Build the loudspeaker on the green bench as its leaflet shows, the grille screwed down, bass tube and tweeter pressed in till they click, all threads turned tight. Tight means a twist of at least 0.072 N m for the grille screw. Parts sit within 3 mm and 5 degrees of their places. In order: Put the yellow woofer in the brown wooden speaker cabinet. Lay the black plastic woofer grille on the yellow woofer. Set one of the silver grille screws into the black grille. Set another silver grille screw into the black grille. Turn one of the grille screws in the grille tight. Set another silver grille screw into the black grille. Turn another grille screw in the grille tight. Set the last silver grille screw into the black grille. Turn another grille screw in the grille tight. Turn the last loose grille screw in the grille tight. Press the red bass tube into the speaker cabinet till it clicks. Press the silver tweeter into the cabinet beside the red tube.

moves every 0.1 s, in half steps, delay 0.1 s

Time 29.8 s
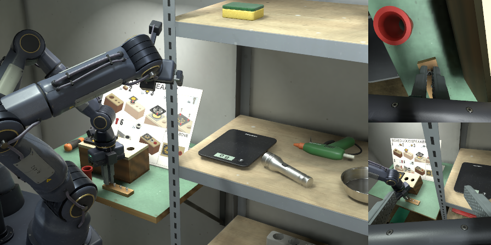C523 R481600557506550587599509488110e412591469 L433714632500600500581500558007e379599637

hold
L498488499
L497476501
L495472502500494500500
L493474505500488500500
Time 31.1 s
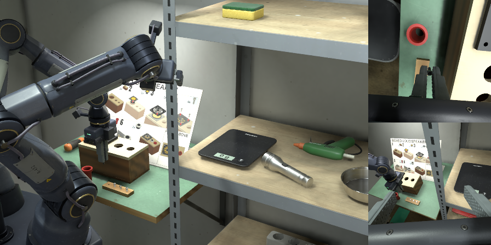C523 R481600557506550587599509488110e412591469 L428694639500600500545500589007e366588630

L484462524500462500500
L483464525500464500500
L483468527500464500500
L480474528500464500500
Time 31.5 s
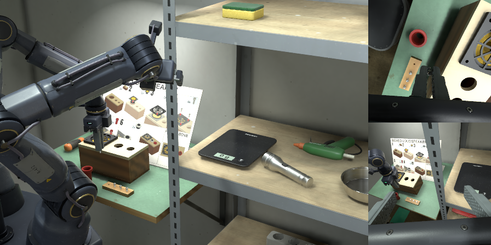C523 R481600557506550587599509488110e412591469 L425687645500600500518500598007e361585627

L477480534500464500500
L476486537500464500500
L475492539500464500500
L475494539500464500500
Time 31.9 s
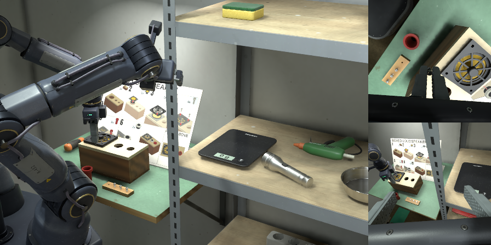C523 R481600557506550587599509488110e412591469 L420683653500600500490500600007e358584627

L475496539500464500500
L474500536500464500500
L476504537500464500500
L476506537500464500500
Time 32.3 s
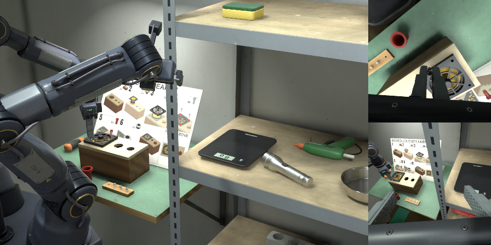C523 R481600557506550587599509488110e412591469 L414684662500600500460500592007e357585627

L476508535500468500500
L479508530502472501500
L486504520502480501500
L492502512500488500500
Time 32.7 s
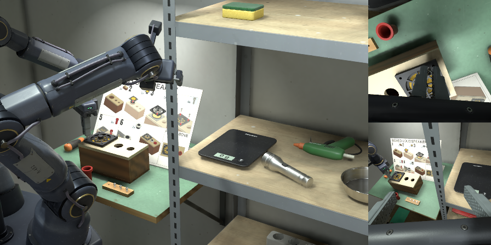C523 R481600557506550587599509488110e412591469 L410685668499600500444500583007e357585629

L496500505
L497500501
hold
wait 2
L499502497
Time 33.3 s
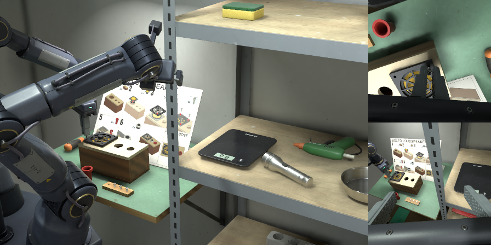C523 R481600557506550587599509488110e412591469 L410685668500600500443500582007e357586629

L499506497
L497508496
L496508498
L498508499
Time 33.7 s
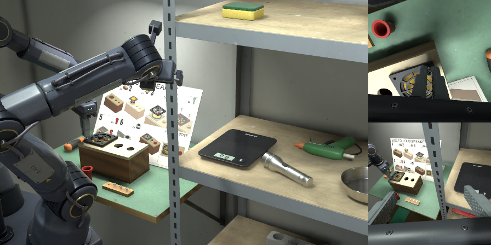C523 R481600557506550587599509488110e412591469 L410687668500600500443500582007e357586629

L500508500
L498508499
L498508499501498498500
L499508497
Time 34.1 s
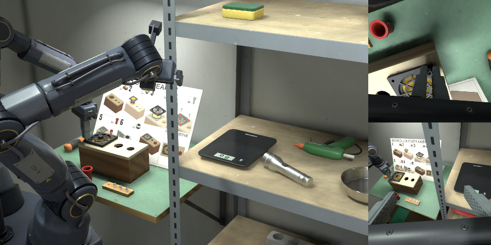C523 R481600557506550587599509488110e412591469 L410689668500600500443500582007e358586630

L499508497500500500500
hold
hold
L498500499500546500500
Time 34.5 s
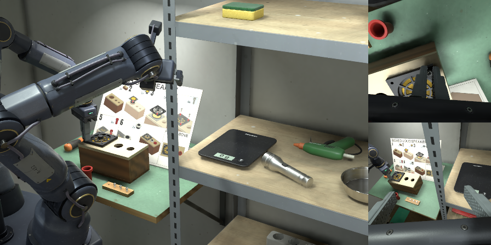C523 R481600557506550587599509488110e412591469 L410690668500600500443500582007e358587630

L498500499500592500500
L498500499500608500500
L498500499500610500500
L498500499500610500500
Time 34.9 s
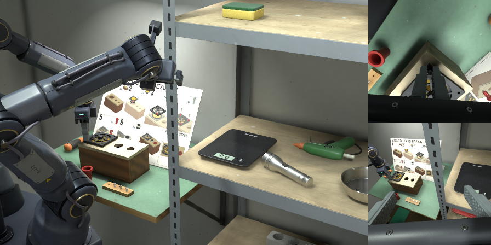C523 R481600557506550587599509488110e412591469 L410690668500600500514500599007e354589634

L498500499500610500500
L498500499500610500500
L498500499500610500500
L498500499500610500500
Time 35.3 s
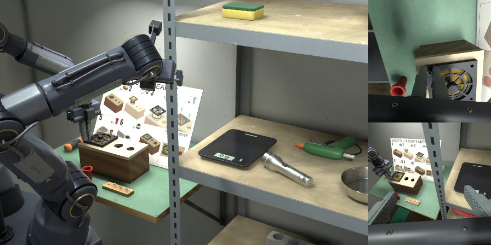C523 R481600557506550587599509488110e412591469 L410690668500600500583500556007e351591637

L498500499500610500500e480518519
L498500499500612500500
L498500499500604500510
L498500499500562500506
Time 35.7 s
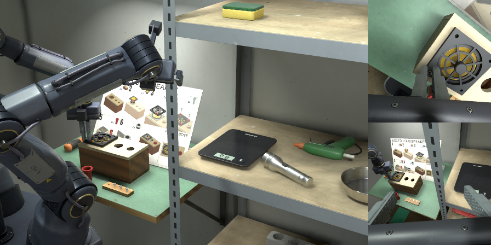C523 R481600557506550587599509488110e412591469 L410690668500600500598500478007e347595641

L498500499500516500500
hold
hold
hold
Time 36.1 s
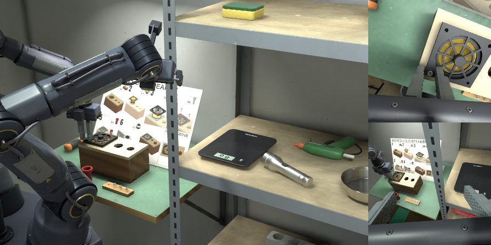C523 R481600557506550587599509488110e412591469 L410691668500600500596500471013e347595641

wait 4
L499500497
hold
hold
L500490496
L503480493500498500500
L511476481501490498500
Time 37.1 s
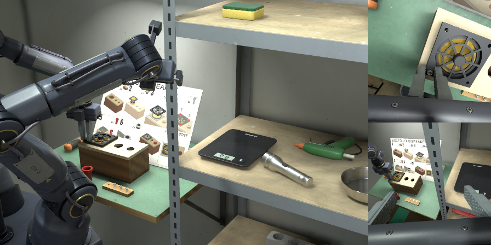C523 R481600558506550587599509488110e412591469 L410689668500600500596500472013e346594640

L520480467500482500503
L532484451500476500500
L541486438500470500500
L546492431500466500500
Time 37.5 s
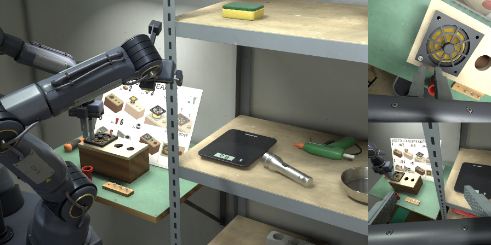C523 R481600558506550587599509488110e412591469 L416686660500600500599500486016e350591637

L545500433500466500500
L544510435500466500500
L542518436500466500500
L539532441498466499500
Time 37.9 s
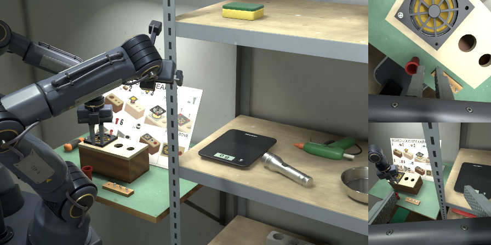C523 R481600557506550587599509488110e412591469 L426686645500600500599500512016e359590635

L535546446498466499500
L531556453500466500500
L529558458501468498500
L524554463501470498500
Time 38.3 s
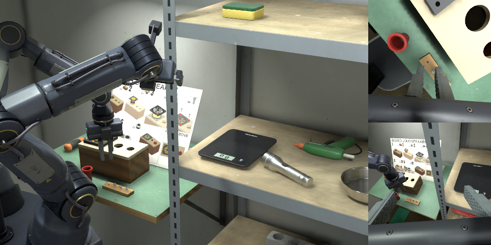C523 R481600557506550587599509488110e412591469 L434697634500600500593500537016e372593634

L517548468500474500500
L513534477500482500500
L507520486500490500500
L503508493
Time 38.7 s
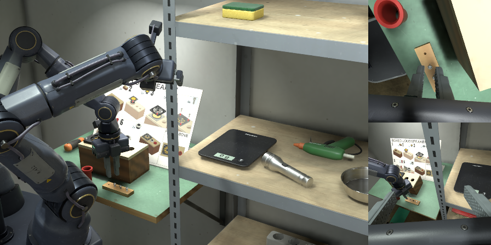C523 R481600557506550587599509488110e412591469 L438706628500600500585500552016e380596633

L498502499500498500500
hold
hold
hold
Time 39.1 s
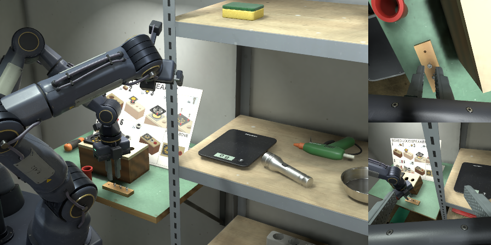C523 R481600557506550587599509488110e412591469 L438707628500600500585500553016e380596633

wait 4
L498506499
L498514499
L498522499
L500526500499500497500
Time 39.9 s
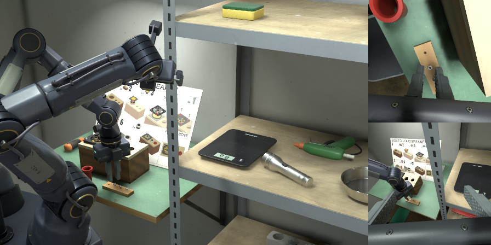C523 R481600557506550587599509488110e412591469 L438710628499600500585500553016e382598634

L500522500
L497514501
L497506501
L498502499
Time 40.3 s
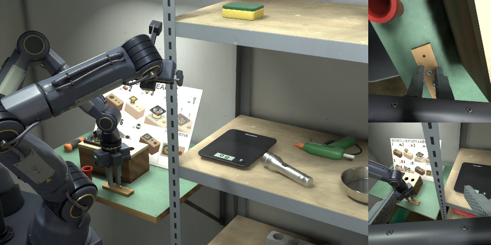C523 R481600557506550587599509488110e412591469 L438714628500600500585500553016e383599635

hold
L498498499500500500483
hold
hold
hold
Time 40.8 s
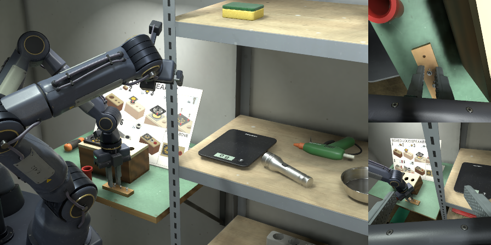C523 R481600557506550587599509488110e412591469 L438714628500600500585500553009e383599635

L498500499
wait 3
L498490499
L498480499
L498472504500496500500
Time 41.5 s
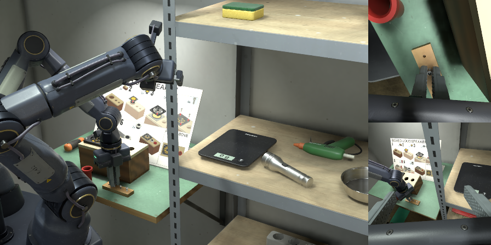C523 R481600557506550587599509488110e412591469 L438712628500600500585500553007e382598634

L498470508500488500500
L497466512500480500500
L497460516500474500500
L497456521500470500500
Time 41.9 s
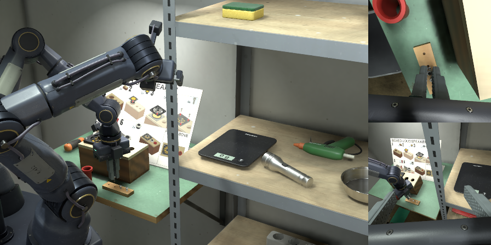C523 R481600557506550587599509488110e412591469 L438706630500600500578500562007e378595633

L496454522500466500500
L495452524500464500500
L495452524500464500500
L497452525500466500500
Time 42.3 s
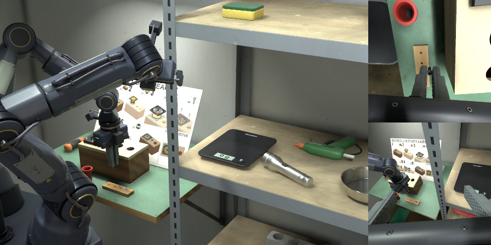C523 R481600557506550587599509488110e412591469 L437696635501600500560500580007e373591630

L496454527500466500500
L495456529500464500500
L495460529499466502500
L495462533500466500500
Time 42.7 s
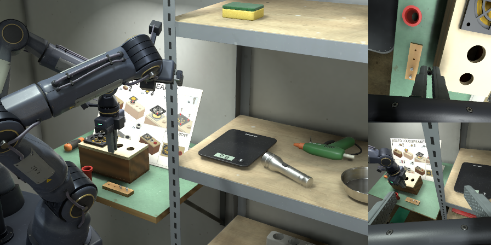C523 R481600557506550587599509488110e412591469 L437686641500600500536500593007e370588628

L495468538500464500500
L495476544500464500500
L493484548500466500500
L493490552502466501500
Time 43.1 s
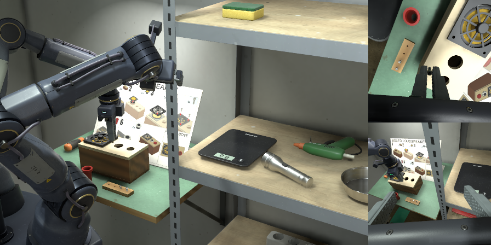C523 R481600557506550587599509488110e412591469 L436680650500600500511500599007e369588628

L493496552502464501500
L493504552500464500500
L492510549500466500500
L495514548501466498500
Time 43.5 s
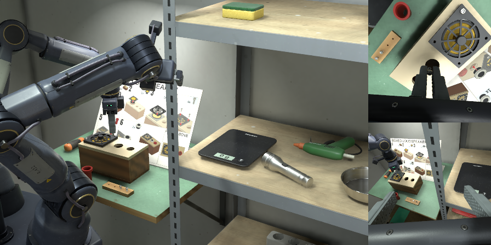C523 R481600557506550587599509488110e412591469 L435680661500600500484500599007e370590631

L495518547501466498500
L493520543500468500500
L494518535500472500500
L497512525500480500500
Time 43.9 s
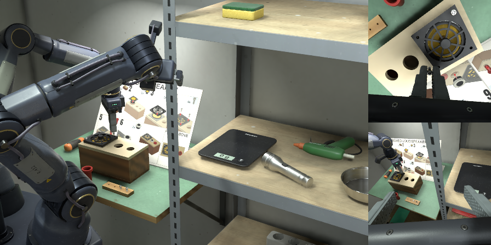C523 R481600557506550587599509488110e412591469 L434684671500600500460500592007e373594634

L498506514501490498500
L497502505503496499500
hold
L498498499500500500500
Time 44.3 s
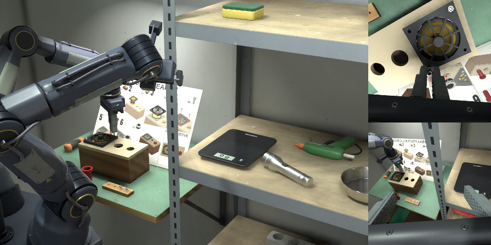C523 R481600557506550587599509488110e412591469 L434686674500600501454500589007e374594635

hold
hold
L499502497
L498504495
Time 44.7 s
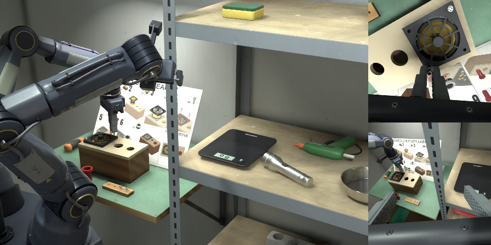C523 R481600557506550587599509488110e412591469 L434686674500600500454500589007e374595635

L497508496
L498508499
L498508499
L498508499
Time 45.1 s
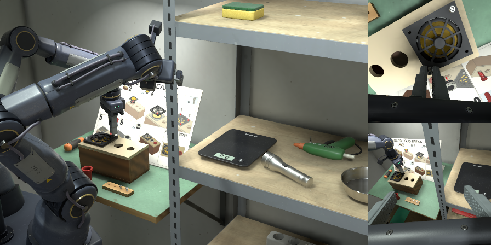C523 R481600557506550587599509488110e412591469 L434688674500600500454500589007e374595635

L498508499
L498508499
L499508497
L499508497
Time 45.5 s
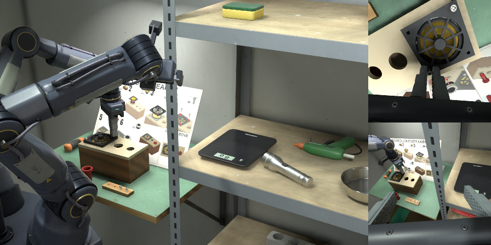C523 R481600557506550587599509488110e412591469 L434690674500600500454500589007e375596636

hold
hold
L498502499500546500500
L498502499500592500500
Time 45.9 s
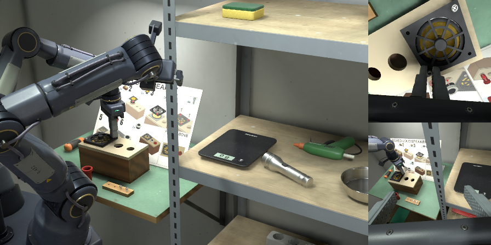C523 R481600557506550587599509488110e412591469 L434690674500600500457500590007e374596636

L498502499499610502500
L498502499500612500500
L499502497500614500500
L499502497500610500500
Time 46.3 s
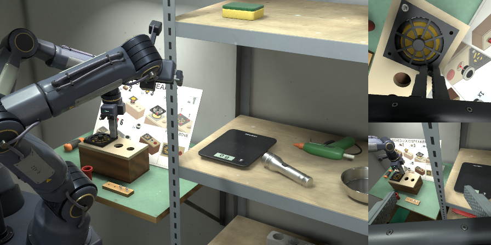C523 R481600557506550587599509488110e412591469 L434690674500600500546500589007e371599641

L497502496500610500500
L497502496500614500500
L497502496500612500500e482520524
L497502496500614500500
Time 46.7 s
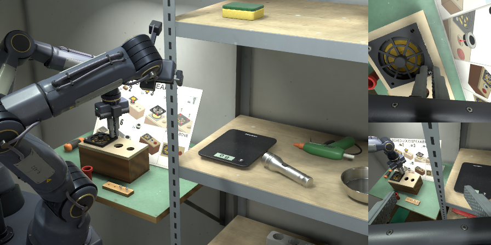C523 R481600558506550587599509488110e412591469 L434690674500600500593500536007e367602645

L497502496500612500500
L497502496499602502510
L497502496499564502506
L497502496500514500500
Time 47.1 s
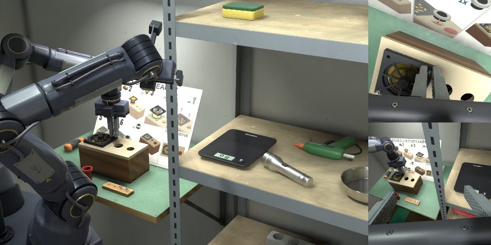C523 R481600557506550587599509488110e412591469 L434690674500600500591500460015e365605648

L496500498498458499500
L498500499498416499500
L499500497500396500500
L499500497500392500500
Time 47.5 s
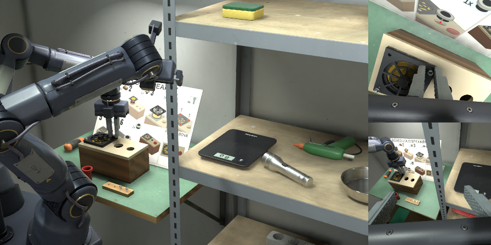C523 R481600558506550587599509488110e412591469 L434691674500600500600500500013e366603646

L499500497500392500500
L499500497500390500500
L498500499498390499500
L498500499498388499500
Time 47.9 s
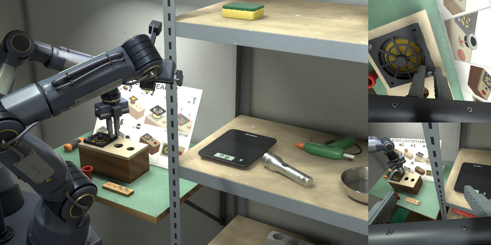C523 R481600557506550587599509488110e412591469 L434691674500600500568500574014e370600642

L499500497500390500500
L499500497499388502500
L498500499500390500500
L498500499500390500500
